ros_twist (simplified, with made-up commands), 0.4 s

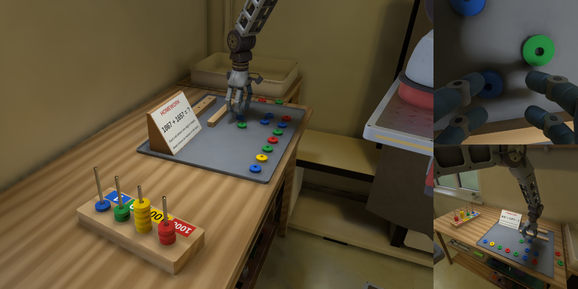R 782 -243 61, -1 0 -100, -2 100 0, 36, tips 18 -26 146, 18 26 147, -18 26 146, -18 -26 146. Base. Camera 178 822 587, 48 -73 -49, -83 -55 1

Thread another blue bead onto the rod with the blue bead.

twist: {linear: {x: 0.010, y: -0.044, z: -0.008}, angular: {x: 0.00, y: 0.00, z: 0.00}}
gripper: {position: 0.037}
thumb: {thumb_x: 0.000, thumb_y: 0.000, thumb_z: 0.000}
index: {index_x: 0.000, index_y: 0.000, index_z: 0.000}
middle: {middle_x: 0.000, middle_y: 0.000, middle_z: 0.000}
ring: {ring_x: 0.000, ring_y: 0.000, ring_z: 0.000}
cmd_vel: {linear: {x: 0.000, y: 0.000}, angular: {z: 0.000}}
